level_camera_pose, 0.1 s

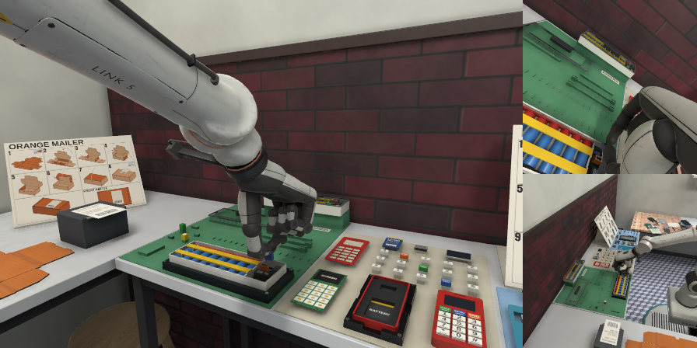R 10 261 552, 1 100 1, 61 -2 79, 0, tips 24 54 155, 26 78 157, 10 64 89, -14 61 79, -32 60 72. Base. Camera 309, -1 20 98, 100 3 0
R503565388501600501561498579000t500500500i500500500m500500500r500500500l500500500 B500500500

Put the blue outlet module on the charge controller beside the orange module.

R502567388500600501560499580000t501506496i501494497l501500500
